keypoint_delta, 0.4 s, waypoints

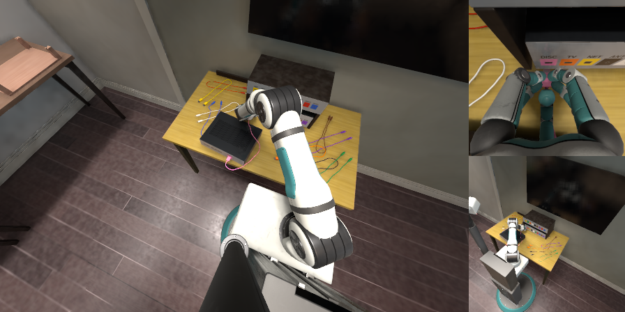R 111 819 712, 27 70 66, 33 58 -74, 19, tips 0 -16 147, 16 -5 146, 11 11 145, 12 -17 93, -14 -7 145. Base. Camera 1637, 0 91 42, 100 0 0

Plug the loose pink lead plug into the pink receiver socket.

R509500502496508493488492515t500500500i500500500m489490491r500500500l513508492 B500500500
